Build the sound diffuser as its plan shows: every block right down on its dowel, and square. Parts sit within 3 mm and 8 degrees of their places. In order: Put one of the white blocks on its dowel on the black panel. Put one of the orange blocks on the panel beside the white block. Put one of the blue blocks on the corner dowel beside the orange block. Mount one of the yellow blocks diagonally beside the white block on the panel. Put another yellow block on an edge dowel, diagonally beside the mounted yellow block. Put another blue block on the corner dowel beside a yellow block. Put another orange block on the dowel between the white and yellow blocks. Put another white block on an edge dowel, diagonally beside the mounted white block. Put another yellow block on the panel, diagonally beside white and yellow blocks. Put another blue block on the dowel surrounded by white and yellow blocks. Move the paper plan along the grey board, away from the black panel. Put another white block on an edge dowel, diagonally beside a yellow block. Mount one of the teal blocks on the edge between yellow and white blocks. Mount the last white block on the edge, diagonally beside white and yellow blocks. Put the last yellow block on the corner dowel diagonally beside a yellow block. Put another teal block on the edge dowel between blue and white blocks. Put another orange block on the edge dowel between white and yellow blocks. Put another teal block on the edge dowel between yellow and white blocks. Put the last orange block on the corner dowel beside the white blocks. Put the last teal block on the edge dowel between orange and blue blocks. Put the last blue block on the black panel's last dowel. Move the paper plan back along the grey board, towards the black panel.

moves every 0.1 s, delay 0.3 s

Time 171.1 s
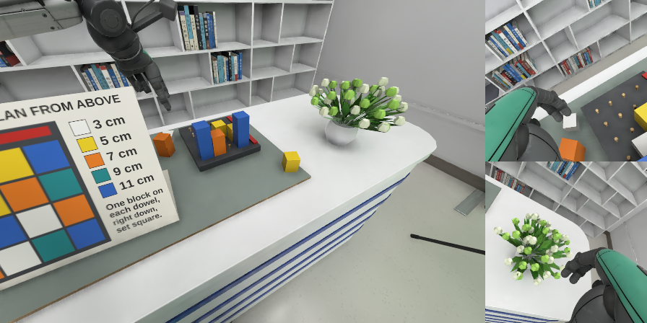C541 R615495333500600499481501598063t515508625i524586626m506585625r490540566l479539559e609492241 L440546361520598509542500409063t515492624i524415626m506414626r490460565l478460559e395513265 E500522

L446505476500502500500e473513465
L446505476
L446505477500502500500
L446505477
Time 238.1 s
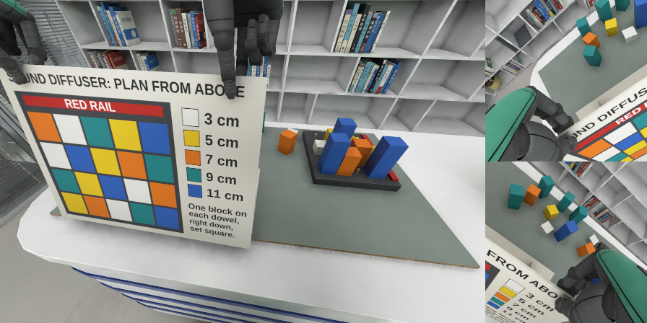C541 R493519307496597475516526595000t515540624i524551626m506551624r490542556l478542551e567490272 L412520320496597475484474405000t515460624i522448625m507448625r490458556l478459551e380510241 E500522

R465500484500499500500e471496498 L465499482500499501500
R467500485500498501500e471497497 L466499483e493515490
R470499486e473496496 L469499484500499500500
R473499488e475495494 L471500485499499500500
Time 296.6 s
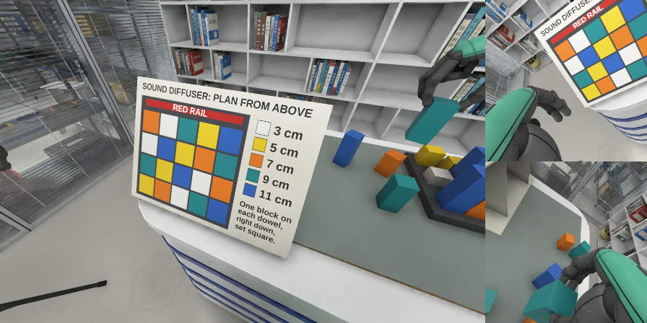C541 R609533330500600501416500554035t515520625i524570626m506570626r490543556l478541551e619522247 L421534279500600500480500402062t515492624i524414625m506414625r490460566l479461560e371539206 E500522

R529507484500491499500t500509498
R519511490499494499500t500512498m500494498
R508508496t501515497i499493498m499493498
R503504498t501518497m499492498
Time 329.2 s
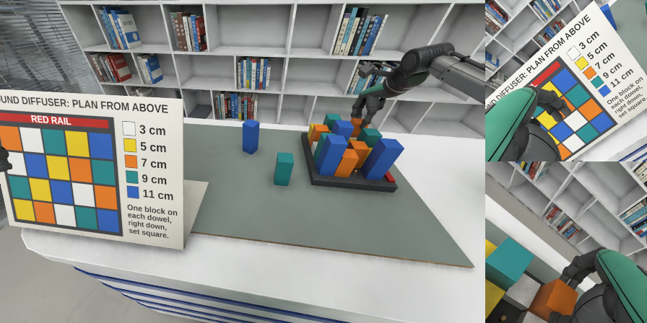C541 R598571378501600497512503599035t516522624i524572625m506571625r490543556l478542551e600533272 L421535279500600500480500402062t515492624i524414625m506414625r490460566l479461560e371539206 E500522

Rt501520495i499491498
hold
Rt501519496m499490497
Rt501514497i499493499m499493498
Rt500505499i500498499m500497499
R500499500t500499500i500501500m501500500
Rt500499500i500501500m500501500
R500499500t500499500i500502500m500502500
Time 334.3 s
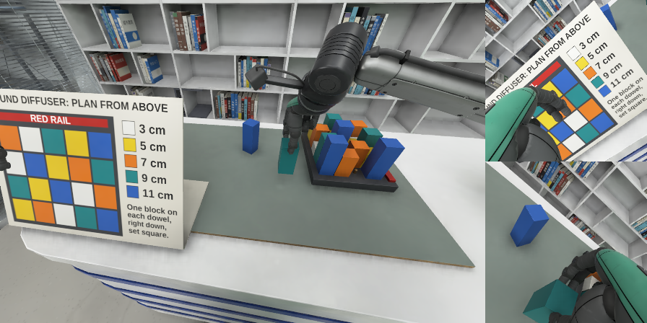C541 R530555337500600500513500599034t515521624i524570625m506570625r491540561l479540555e600526272 L421534279500600500480500402062t515492624i524414625m506414625r490460566l479461560e371539207 E500522

R537462501t500510498i499495499m500495498l500501498
R544468501499500500500t500509498
R550479501t500510498r500501499l500501499
R553487502t501515497i500493498m500493498l500501499
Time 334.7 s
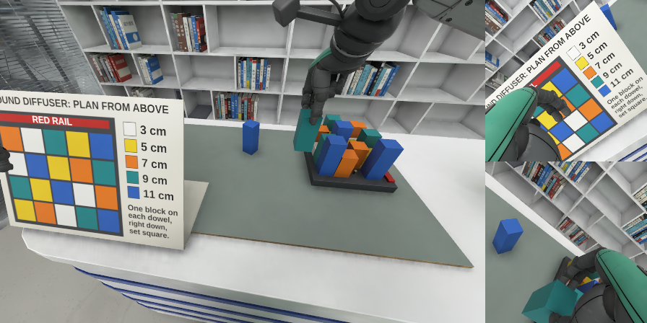C541 R541537337500600500513500599035t515520624i524571625m506570626r490541557l479540552e603521268 L421535279500600500480500402062t515492624i524414625m506414625r490460566l479461560e371540206 E500522

R555494502500500499500t501520496i499491498m500491497r500502499e521503476
R555498502499500499500t502522495i499490498m500490497e520503475
R549502501t502522495i499489498m499489497
R542507501
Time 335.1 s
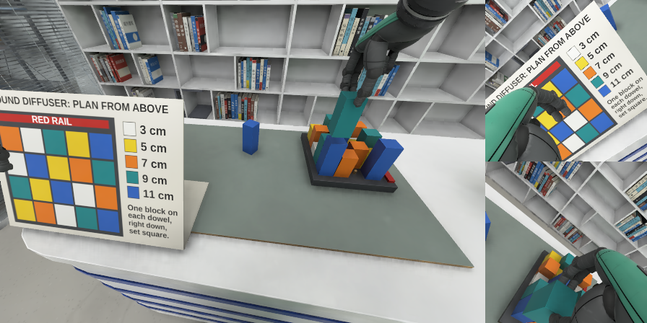C541 R562531338500600499513501599035t515520624i524570625m507570625r490542556l478541551e611521259 L421535279500600500480500402062t515492624i524414625m506414625r490460566l479461560e371540206 E500522

R528511501t502520496i499490498m499490497
R516512500t501518496i499491498m500491497
R506508500t501516497i499492498m500492498
R502503500t501514497i499493498m500493498
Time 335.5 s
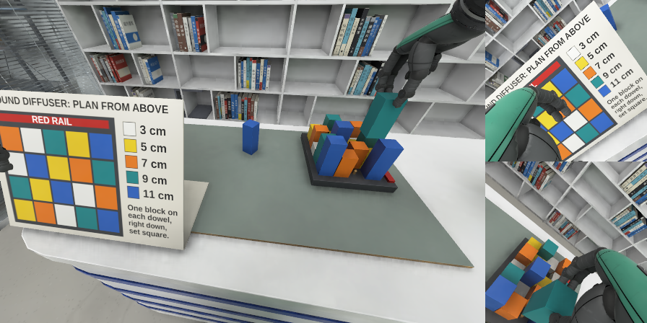C541 R579534338501600498513502599035t515520624i524570626m506570626r490543556l478541551e617524252 L421535279500600500480500402062t515492624i524414625m506414625r490460566l479461560e371540206 E500522

Rt501513498m500494498
Rt501512498i499494499
hold
R499500499t501514497
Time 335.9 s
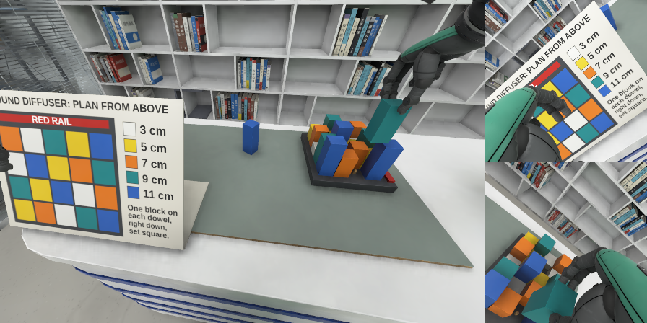C541 R581536338501600498513502599035t515520624i524570625m507570626r490543556l478541551e618525250 L421535279500600500480500402062t515492624i524414625m506414625r490460566l479461560e371540206 E500522

R499502499
R499507499501501500500
R500513499t501512498
R501521499
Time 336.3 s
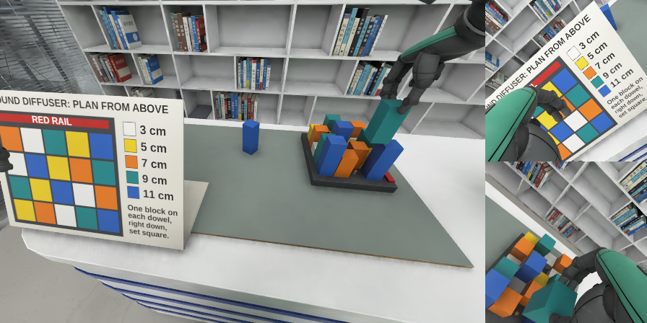C541 R581537338501600498513502599035t515520624i524570626m507570626r490543556l478541551e618525250 L421535279500600500480500402062t515492624i524414625m506414625r490460566l479461560e371540206 E500522

R501531499t501513498i499493498m499493498
R501536500
R501535501
R500531501t501515497
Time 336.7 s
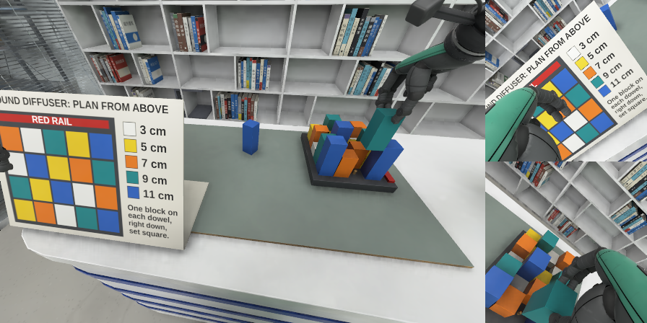C541 R581545338501600499514501599035t515520624i523570626m507570626r490543556l478541551e620528248 L421535279500600500480500402062t515492624i524414625m506414625r490460566l479461560e371540206 E500522

R499529500t501516497i500492499m500493498
R499525499t501517497
R500520499m500492498
R500514500t501515497m500493498
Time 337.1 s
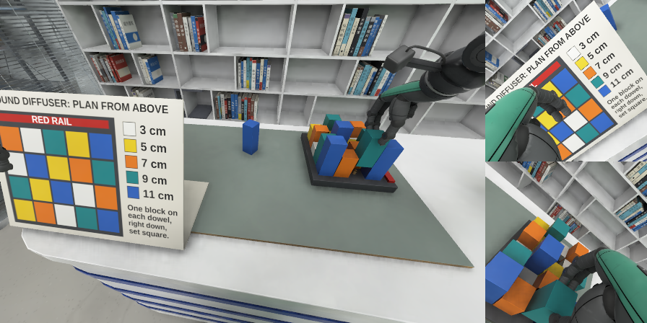C541 R581558338501600499514501599035t515520624i523570625m506570626r490543556l478541551e621532245 L421535279500600500480500402062t515492624i524414625m506414625r490460566l479461560e371540206 E500522

R500512500t501512498i499493498
R500508500t501510498i499494498m500494498
Rt501509499i499495499m500495499e501497498
Ri499496499
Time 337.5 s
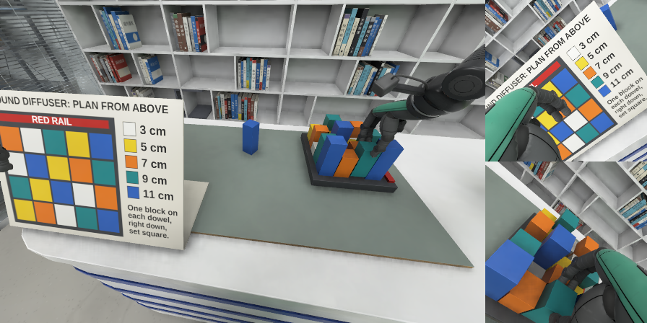C541 R581565338501600499514501599035t515520624i524570626m507570626r490543556l478541551e622533244 L421535279500600500480500402062t515492624i524414625m506414625r490460566l479461560e371540206 E500522

Rt501513498i499494499m499494498
R500501500t501514497
Rt501510498i500495499m500495498
R500500500t500503500i500498500m500498500
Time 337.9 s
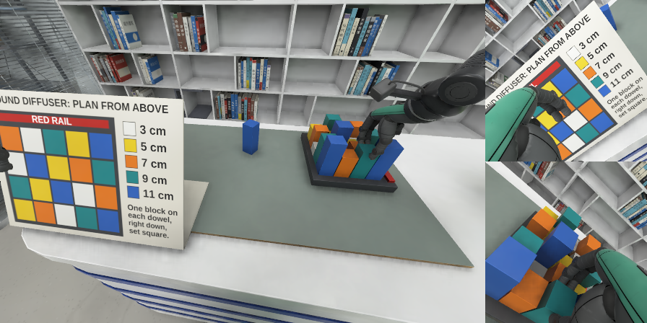C541 R581566338501600499514501599037t515519625i524571626m506571626r490543556l478541551e622532244 L421535279500600500480500402062t515492624i524414625m506414625r490460566l479461560e371540207 E500522

R500499500t500499500i500501500m501501500
Rt500499500i500502500m500502500
Rt500498500i500502500m500502500
Rt500498500i500503500m500503500
R500497500t500495500i500506500m500507500r500499501l500499501
R500490500t500491500i500511500m500511500r500500503l501498503
R498482501500499500500t500491500i500511500m500511500r500499504l501498505
R489472505500495500500t500495500r500497505
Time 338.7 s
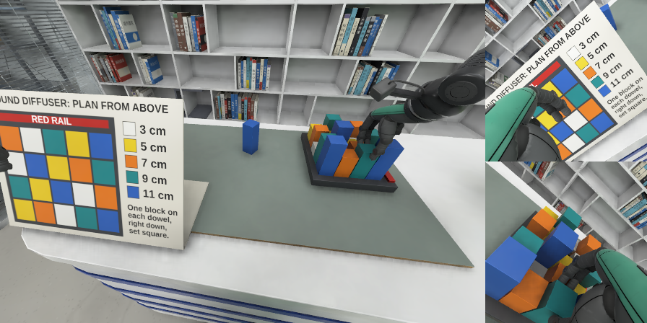C541 R581565338501600499514501599047t515515625i524576626m507577626r490542557l478541551e622532244 L421535279500600500480500402062t515492624i524414625m506414625r490460566l479461560e371540206 E500522

R479467510500491500500r500498505
R466472516500486500500r500499505l500500502
R458483520500482500500
R453493522500480500500l500500502
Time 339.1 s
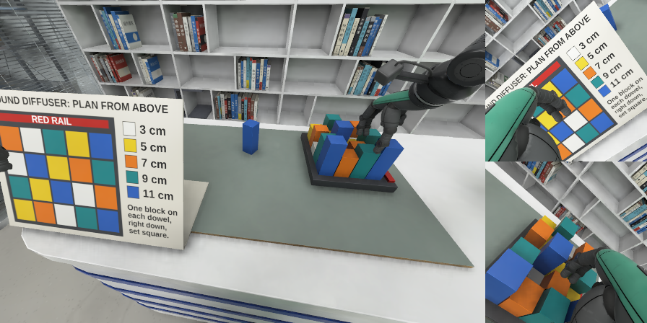C541 R577556340501600499508501600063t515508625i524586626m507586626r490540562l479539556e620530248 L421535279500600500480500402062t515492624i524414625m506414625r490460566l479461560e371540207 E500522

R452499523500481501500r500500501l500500502e477495530
R452503523500481501500e475497529
R453504523501480501500
R452506522501480501500
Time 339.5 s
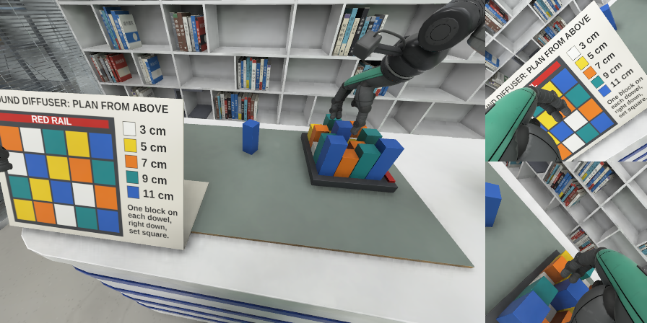C541 R559552349501600498482502598063t515508625i524586626m507586626r490540565l478539558e611529261 L421535279500600500480500402062t515492624i524414625m506414625r490460566l479461560e371539206 E500522

R453507522501481501500l501500501
R453507523501481501500
R453507523501480501500
R452508523501480501500
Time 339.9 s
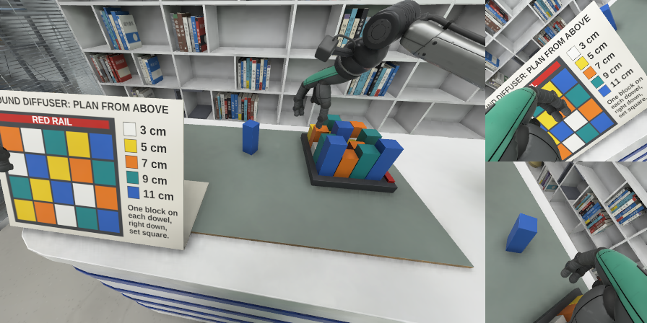C541 R540554358501600499456501590063t515508625i524586626m507586626r490540566l479539559e599529273 L421535279500600500480500402062t515492624i524414625m506414625r490460566l479461560e371540206 E500522

R453508522501481501500e452499522
R457510520501483501500
R463510518501485500500
R472511513501488500500
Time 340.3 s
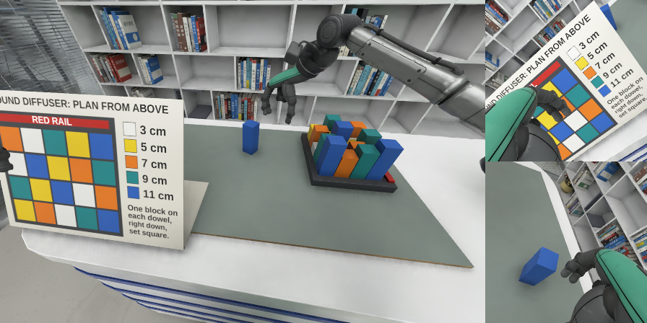C541 R521557368500600499433501574063t515508625i524586626m507586626r490540566l479539560e580530283 L421535279500600500480500402062t515492624i524414625m506414625r490460566l479461560e371540206 E500522

R482511509501492500500
R492508505
hold
hold
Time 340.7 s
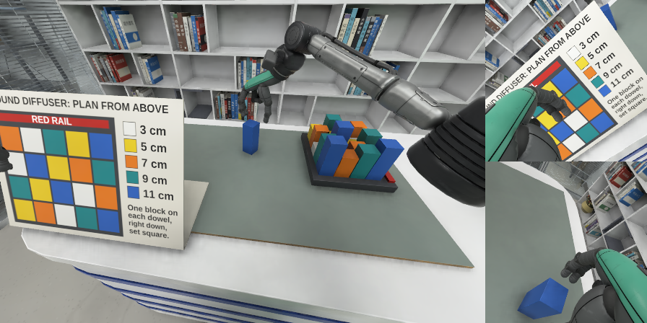C541 R509562373501600500421501561063t515508625i524586626m507586626r490540566l479539560e564530287 L421535279500600500480500402062t515492624i524414625m506414625r490460566l479461560e371540206 E500522

hold
hold
R500505500t500502500i500498500m500497500
R500511500t500508500i500493500m500491500
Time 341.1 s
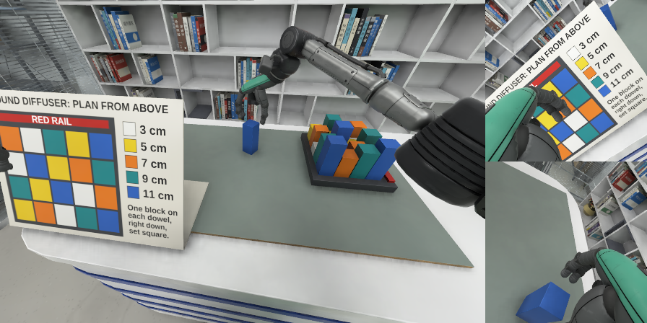C541 R508562374500600500421500561063t515508625i524586626m507586626r490540566l479539560e563531287 L421535279500600500480500402062t515492624i524414625m506414625r490460566l479461560e371540206 E500522

R500515500t500511500i500489500m500488500
R500512500500500501500t500511500i500488500m500487500
R500507499t500509500i500495500m500494500
Rt500503500i500495500m500496500
Rt501504499i500496499m500495498
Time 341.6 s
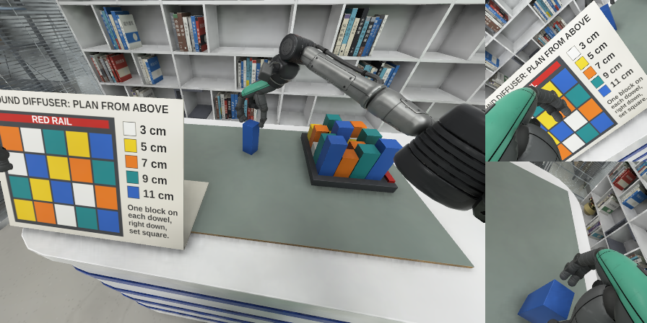C541 R508567374500600500421500561045t515516625i524577626m507576626r490540566l479539560e564533287 L421535279500600500480500402062t515492624i524414625m506414625r490460566l479461560e371540206 E500522

R500498500t502519495i499488497m499487495r500500498l500500498
R501490500t503532489i498483495m499483493r500500497
R503478500500501500500t503531490i498486496l501500497
R509464499500504500500t502529491i498485497m499484495r500500497
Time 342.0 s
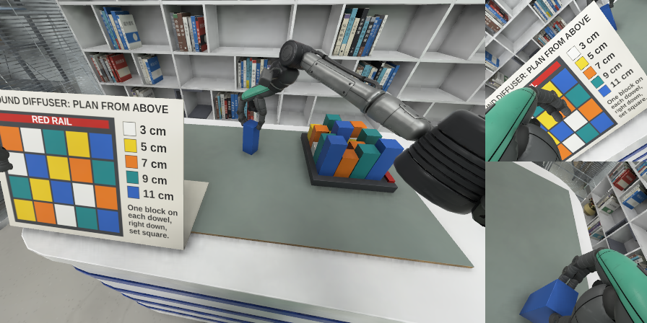C541 R508568374500600500421500561037t515520625i524572625m507571626r490540566l479539560e564534287 L421535279500600500480500402062t515492624i524414625m506414625r490460566l479461560e371540206 E500522

R516454499500507499500t502527492i499486497m500485495r500500497l501500497
R528452498500511499500t501524493i499487497m500487496r500500497e517475495
R538456498500514499500t501519496i499490498m500489497r500500497l500500498
R546464497500517500500t500514497i499492498m499491497r500500497l500500498
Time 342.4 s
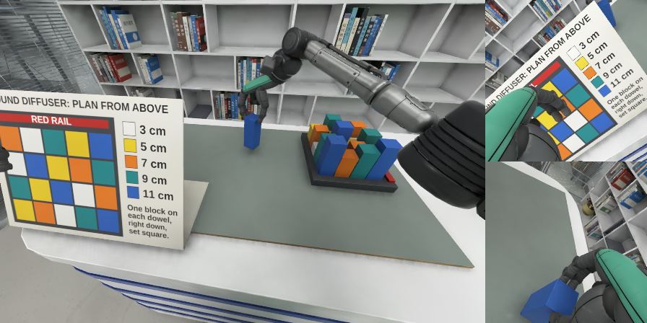C541 R512556374500600500424500565034t515521624i523571625m506570625r490540562l479539556e565528287 L421535279500600500480500402062t515492624i524414625m506414625r490460566l479461560e371540206 E500522

R550470497500519500500t500511498i499494499m499493498l500500498
R552476497499520500500t500509498i500496499m500494498r500501498l500501498
R552480497499520499500t500508499m500495499
R552483497499520499500t501512498i500495499m500494498e525490487
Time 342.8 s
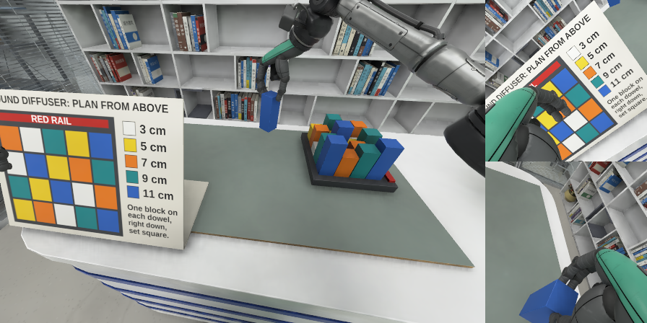C541 R526541373500600500438500578035t515520624i524571625m506570625r491540559l479539553e577521283 L421535279500600500480500402062t515492624i524414625m506414625r490460566l479461560e371539206 E500522

R553486497500521499500t501516497i499493499m500492498r499501499l500501499e526490485
R553486497500521499500t501518496m500491497
R552487497499520499500t501518496i499492498r499501499l500501499
R552488497499520499500t501516496r500502499
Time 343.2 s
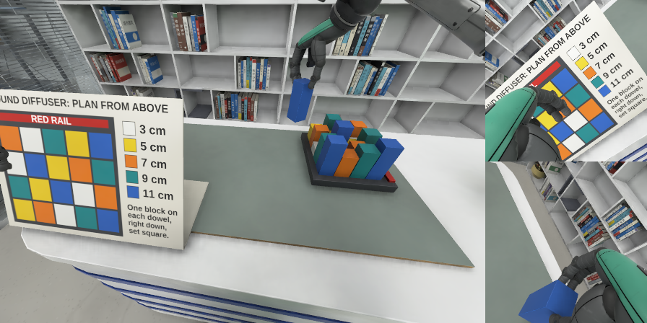C541 R547534371500600499462501593036t515520624i524570625m506570626r491541557l479540552e587518278 L421535279500600500480500402062t515492624i524414625m506414625r490460566l479461560e371539206 E500522

R552490497500520499500t501515497
R549494497500519499500i499493499m499492498
R543498497500516499500t501517497m499491498
R531504498500512499500i499492499
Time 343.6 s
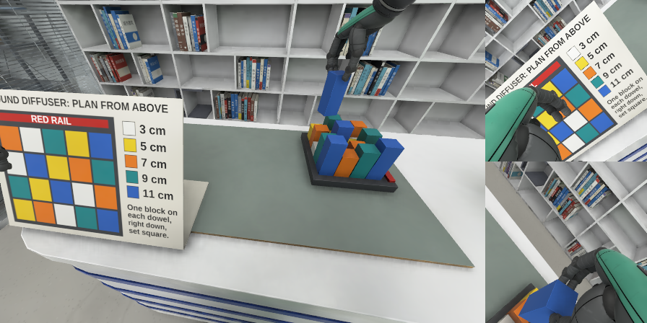C541 R568529370501600498490502600035t515520624i524570625m507570626r490542556l478541551e594516273 L421535279500600500480500402062t515492624i524414625m506414625r490460566l479461560e371539206 E500522

R519508499500508500500t501516497
R509507500t501514497i499493498m500492497
Rt501512498i499494499m500493498e502498498
Rt501510498i500495499m500494498
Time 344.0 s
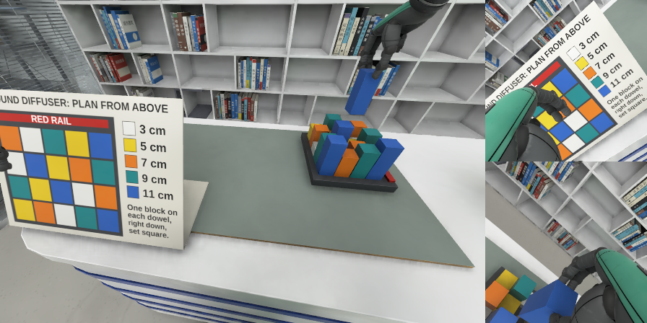C541 R584530369501600498511502599035t515520624i524570626m506570626r490543556l478541551e598517271 L421535279500600500480500402062t515492624i524414625m506414625r490460566l479461560e371539206 E500522

Ri500496499
Rt500509499m500495498
R500501500
R500502501501500501500t500513498i499495499m499494498
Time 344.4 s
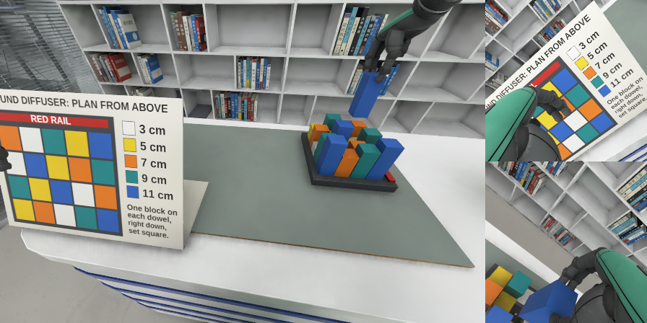C541 R585531369500600498513502599036t515519624i524570626m507570626r490543556l478541551e599516270 L421535279500600500480500402062t515492624i524414625m506414625r490460566l479461560e371539206 E500522

R501509501502499501500t501516497i499494499m499493498
R501518500
R500526499t501514497
R500528500t501513498
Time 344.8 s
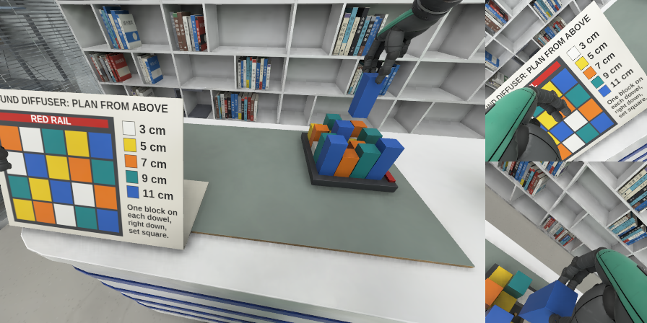C541 R585532369500600499513501599036t515519625i524570625m506570626r490543556l478541551e600517270 L421535279500600500480500402062t515492624i524414625m506414625r490460566l479461560e371539206 E500522

R500527500
R500526500t501512498i499494499m500493498
R499526499t501511498i499495499m500494498
R498525498
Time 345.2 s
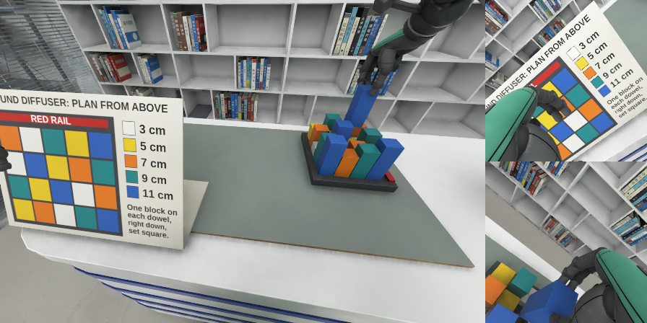C541 R586542370500600500512500599035t515520624i524570626m506570626r490543556l478541551e603523268 L421535279500600500480500402062t515492624i524414625m506414625r490460566l479461560e371539206 E500522

R498522498i500495499e506506494
R499517499
R501513500
R501512500
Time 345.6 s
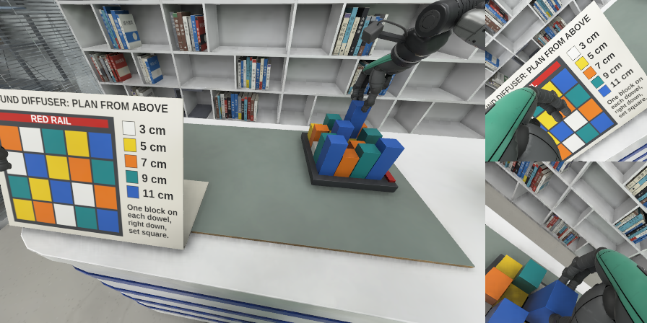C541 R585553369500600500512500599036t515519624i523570626m506570626r490543556l478541551e606527266 L421535279500600500480500402062t515492624i524414625m506414625r490460566l479461560e371539206 E500522

R500511500
R500510500
R500508499
hold
